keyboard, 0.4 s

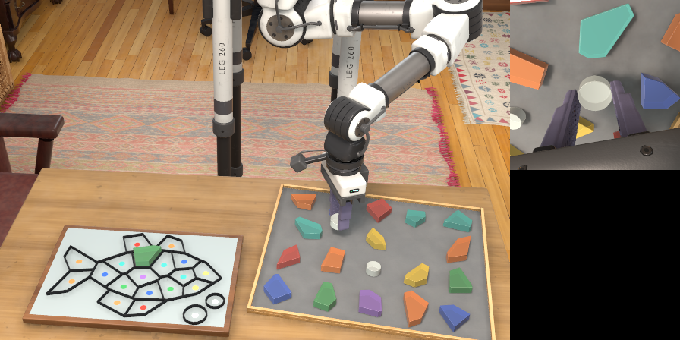R 163 895 1051, 1 100 0, -26 0 96, 33. Base. Camera 946, 0 60 80, 100 0 0

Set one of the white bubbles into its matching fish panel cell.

> a58 r20 s48 x8
